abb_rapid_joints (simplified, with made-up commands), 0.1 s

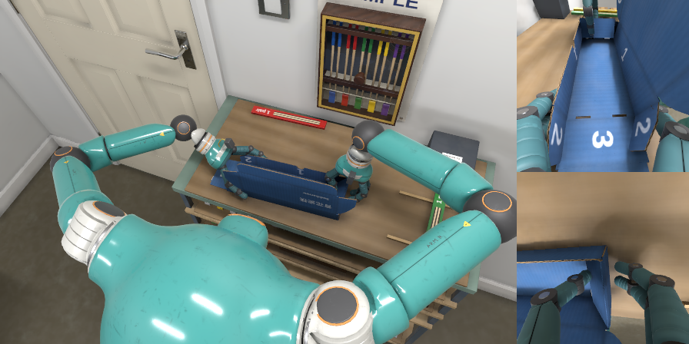R joints 90 60 -81 104 97 -73 151, 441 -144 895, -8 13 -99, 2 -99 -14, 32, tips 0 -24 146, 12 25 147, -12 24 147. L joints 44 65 -44 109 -65 51 -153, 405 110 890, -2 -82 -57, -100 2 0, 110, tips 0 66 146, 12 -61 147, -12 -61 147. Torso joints 471. Base. Camera -128 -233 1855, 48 29 -83, 39 -92 -9
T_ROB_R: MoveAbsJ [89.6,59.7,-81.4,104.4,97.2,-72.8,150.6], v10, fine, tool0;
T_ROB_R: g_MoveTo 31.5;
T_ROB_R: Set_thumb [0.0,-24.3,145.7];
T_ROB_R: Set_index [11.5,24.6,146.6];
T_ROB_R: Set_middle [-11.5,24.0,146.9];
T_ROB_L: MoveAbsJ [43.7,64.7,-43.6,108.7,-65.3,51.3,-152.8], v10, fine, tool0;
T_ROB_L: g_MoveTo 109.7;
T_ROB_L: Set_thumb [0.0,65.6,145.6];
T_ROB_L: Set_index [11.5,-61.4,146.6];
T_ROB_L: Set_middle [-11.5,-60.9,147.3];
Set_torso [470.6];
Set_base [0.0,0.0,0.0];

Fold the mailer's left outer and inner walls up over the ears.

T_ROB_R: MoveAbsJ [89.8,59.6,-81.2,103.7,97.6,-73.2,149.2], v40, fine, tool0;
T_ROB_R: g_MoveTo 27.8;
T_ROB_R: Set_thumb [0.0,-20.4,144.7];
T_ROB_R: Set_index [11.5,24.9,146.6];
T_ROB_R: Set_middle [-11.5,24.3,146.9];
T_ROB_L: MoveAbsJ [43.0,65.4,-43.6,110.3,-66.5,49.0,-150.5], v80, fine, tool0;
T_ROB_L: g_MoveTo 87.1;
T_ROB_L: Set_thumb [0.0,37.8,148.4];
T_ROB_L: Set_index [11.5,-36.4,147.6];
T_ROB_L: Set_middle [-11.5,-38.9,148.3];
Set_base [0.1,0.1,0.0];
